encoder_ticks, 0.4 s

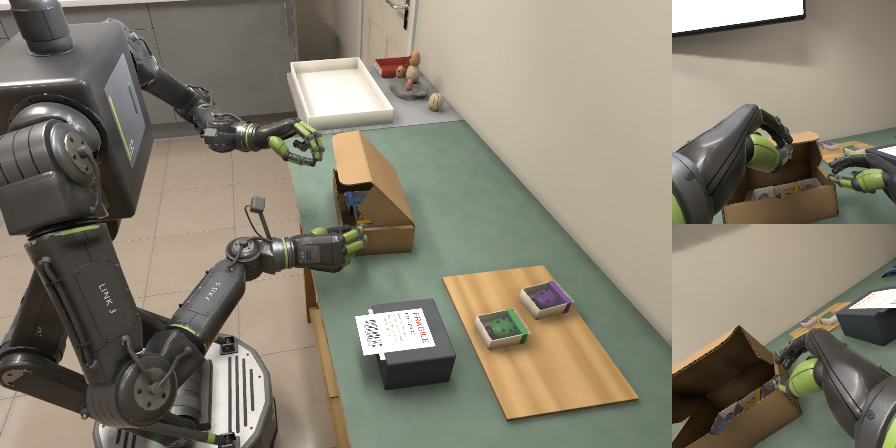R joints 14 39 -58 117 -54 -56 158, 478 -100 925, 73 63 -26, 68 -69 24, 15, tips 15 32 125, 24 62 125, 6 62 125, -10 40 66, -21 39 60. L joints 24 42 -63 135 -42 -49 104, 419 19 1025, 62 -62 -48, -66 -8 -74, 0, tips 16 -42 121, 23 -56 123, 6 -56 123, -10 -40 64, -22 -39 58. Torso joints 447. Base. Camera 323 -775 1516, 14 76 -64, 98 -18 0
2203,2491,1389,3376,1429,1415,3847,15,15,32,125,24,62,125,6,62,125,-10,40,66,-21,39,60,2325,2530,1328,3587,1567,1493,3230,0,16,-42,121,23,-56,123,6,-56,123,-10,-40,64,-22,-39,58,447,0,0,2048

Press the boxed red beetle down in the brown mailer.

2202,2491,1386,3372,1430,1416,3844,25,4,23,125,24,62,125,6,62,125,-10,40,65,-22,39,60,2133,2487,1326,3556,1283,1447,3400,15,15,-32,124,24,-61,125,6,-62,125,-10,-40,66,-22,-39,60,447,0,0,2048
